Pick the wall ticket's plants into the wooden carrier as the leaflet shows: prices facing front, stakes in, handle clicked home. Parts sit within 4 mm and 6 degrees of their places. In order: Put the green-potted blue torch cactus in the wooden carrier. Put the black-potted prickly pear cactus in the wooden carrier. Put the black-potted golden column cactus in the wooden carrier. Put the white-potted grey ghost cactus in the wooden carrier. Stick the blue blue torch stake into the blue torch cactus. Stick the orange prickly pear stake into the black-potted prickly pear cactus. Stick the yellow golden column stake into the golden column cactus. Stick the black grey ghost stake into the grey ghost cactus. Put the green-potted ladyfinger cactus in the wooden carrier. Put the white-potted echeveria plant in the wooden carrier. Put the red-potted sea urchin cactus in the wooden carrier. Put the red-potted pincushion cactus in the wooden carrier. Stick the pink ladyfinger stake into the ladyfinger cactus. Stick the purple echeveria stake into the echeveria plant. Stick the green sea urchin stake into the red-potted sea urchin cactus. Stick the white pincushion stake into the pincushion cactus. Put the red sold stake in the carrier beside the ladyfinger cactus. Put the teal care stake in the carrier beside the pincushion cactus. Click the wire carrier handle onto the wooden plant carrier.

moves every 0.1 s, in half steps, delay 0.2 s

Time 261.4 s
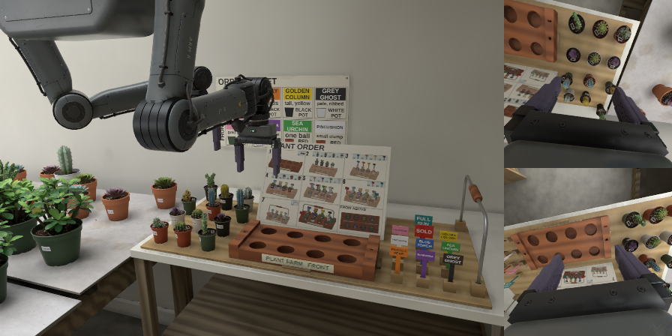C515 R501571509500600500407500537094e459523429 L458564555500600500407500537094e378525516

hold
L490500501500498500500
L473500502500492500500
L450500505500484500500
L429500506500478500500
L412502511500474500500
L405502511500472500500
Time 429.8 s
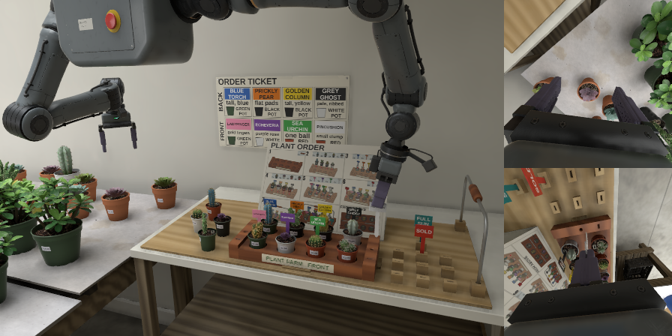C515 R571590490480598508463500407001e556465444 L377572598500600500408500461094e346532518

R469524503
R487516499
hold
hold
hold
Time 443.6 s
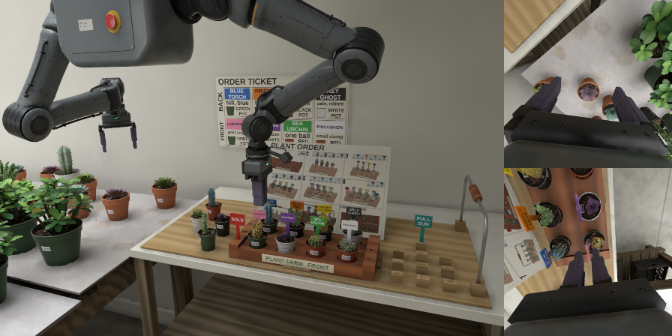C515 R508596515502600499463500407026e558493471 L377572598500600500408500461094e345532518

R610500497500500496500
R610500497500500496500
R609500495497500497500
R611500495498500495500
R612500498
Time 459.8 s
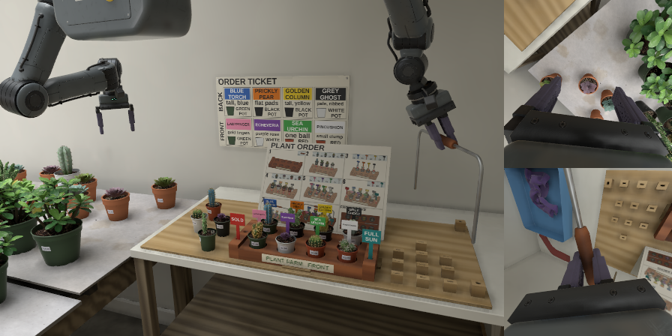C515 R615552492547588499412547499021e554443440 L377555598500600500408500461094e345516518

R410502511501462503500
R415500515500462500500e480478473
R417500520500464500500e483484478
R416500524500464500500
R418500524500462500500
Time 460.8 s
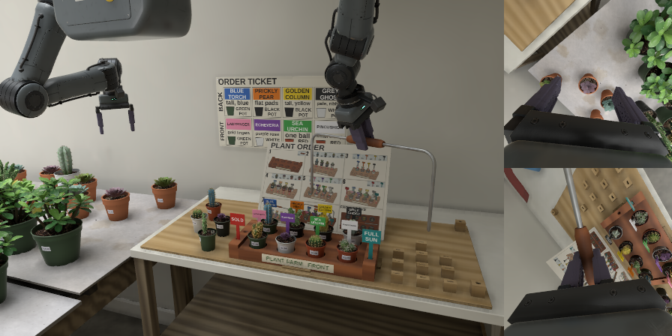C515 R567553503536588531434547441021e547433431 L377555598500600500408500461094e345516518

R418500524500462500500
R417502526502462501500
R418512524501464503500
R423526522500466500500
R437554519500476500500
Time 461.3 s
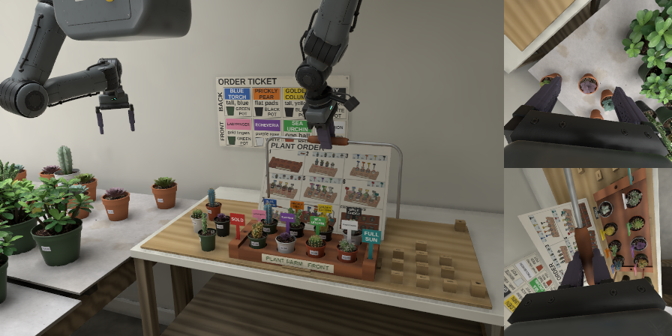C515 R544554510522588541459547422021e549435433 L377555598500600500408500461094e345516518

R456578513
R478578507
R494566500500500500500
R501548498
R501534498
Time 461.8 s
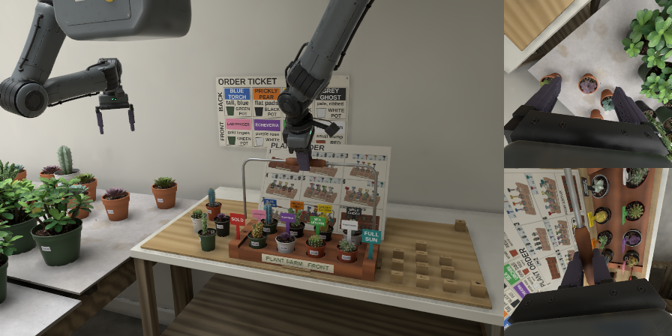C515 R534570513518588544468547418021e554450441 L377555598500600500408500461094e345516518

R500518500
hold
hold
hold
R501502498
R501506496
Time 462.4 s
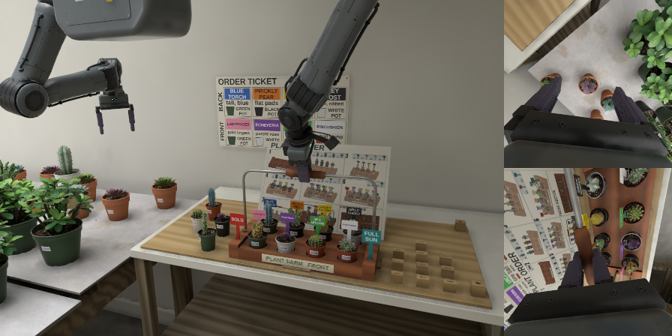C515 R534577513518588544468547418021e555456444 L377555598500600500408500461094e345516518

R500510496
R501510498
R500510500
R500510500
R500510500
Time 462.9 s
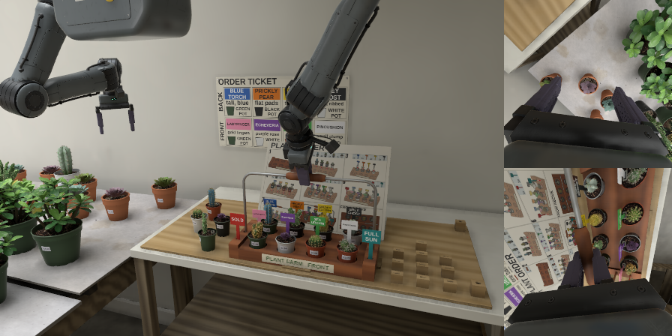C515 R534579512518588544468547418021e555458445 L377555598500600500408500461094e345516518

R502510501
R502510501e506504513
R502510501e506504513
R502510501e502508507
R501512498
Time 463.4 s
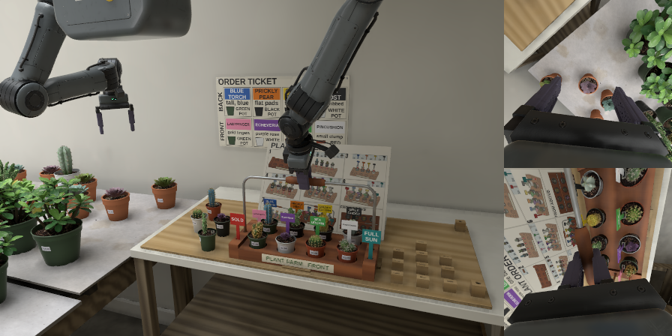C515 R534582512517588543467547418021e556460448 L377555598500600500408500461094e345515518

R501510498
R502510501
R502510501
R503510499
hold
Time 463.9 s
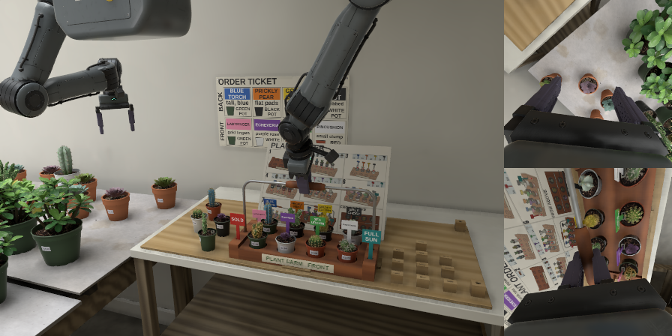C515 R534586512517588544467547418021e556463449 L377555598500600500408500461094e345516518

R500498500
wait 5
R503506499
R501512498500500500500
R500516500
R500520500
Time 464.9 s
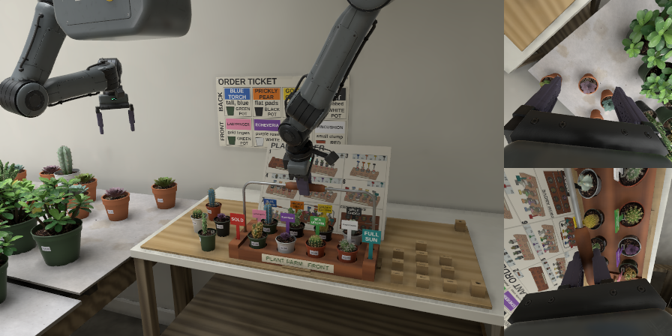C515 R534586512517588544467547418021e556463449 L377555598500600500408500461094e345516518

R501520498
hold
R501510498
R501502498
R503498499
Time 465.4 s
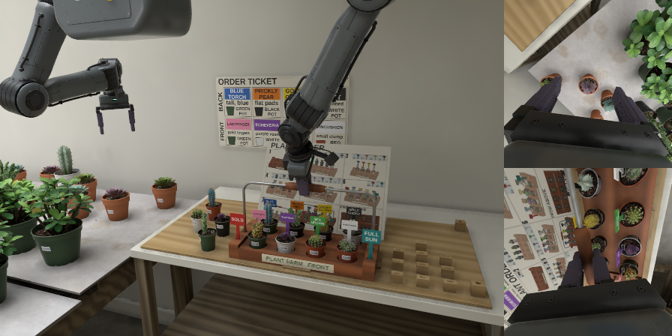C515 R534586512517588544468548418021e556464449 L377556598500600500408500461094e345516518

R503496499
hold
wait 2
R503498499
R503500499497500501529
hold
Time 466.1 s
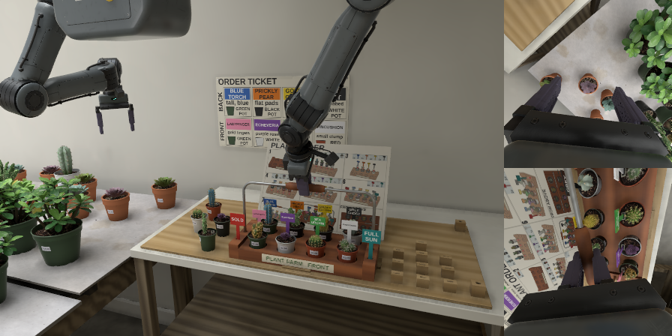C515 R534586512517588544468548418021e556464449 L377555598500600500408500461094e345516518

hold
hold
R498502499
hold
R498498499
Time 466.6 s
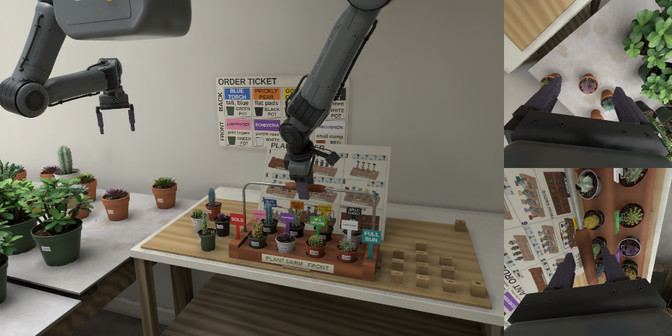C515 R534586512517588543467547418050e556463449 L377555598500600500408500461094e345516518

R498488495
R496474488
R491456477
R488442470
R486430465
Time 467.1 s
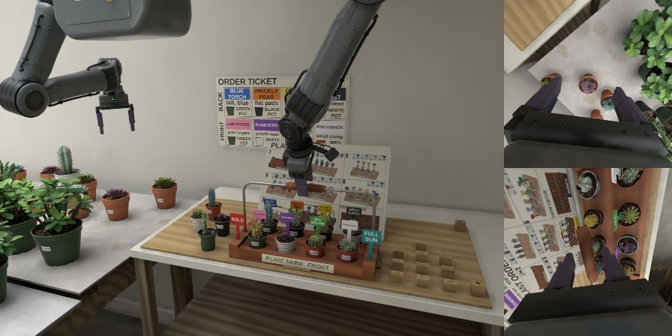C515 R533581510517589543467546418050e555458445 L377555598500600500408500461094e345516518

R486426463
R488430465
R487438472502500501500
R491454479
R495472485
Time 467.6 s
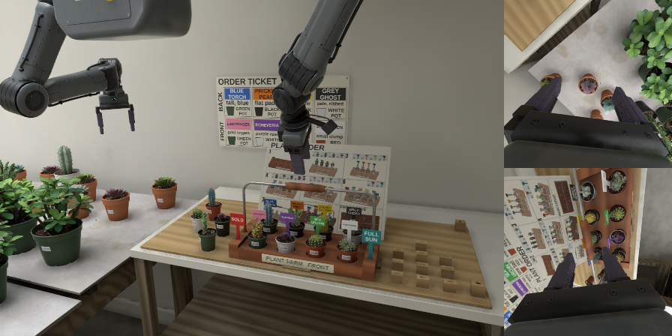C515 R530563501517589543467546418050e552443436 L377555598500600500408500461094e345516518

R497486492
hold
hold
hold
hold
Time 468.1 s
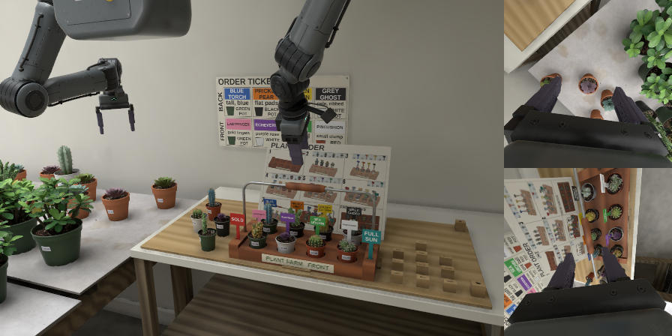C515 R528557498517588544467547418050e549435433 L377555598500600500408500461094e345516518

hold
hold
hold
hold
hold
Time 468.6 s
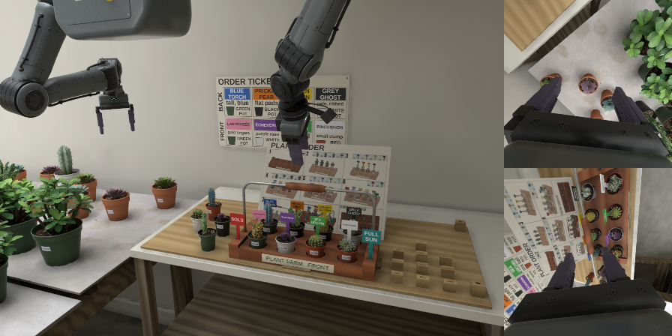C515 R528558498517588544467547418050e549436433 L377555598500600500408500461094e345516518

hold
hold
hold
hold
hold
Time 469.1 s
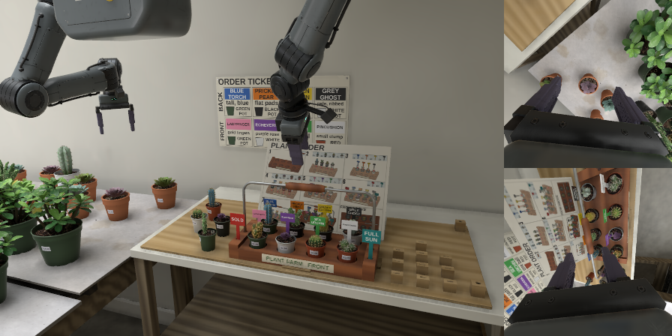C515 R528558498517588544467547418050e549436433 L377555598500600500408500461094e345516518

done
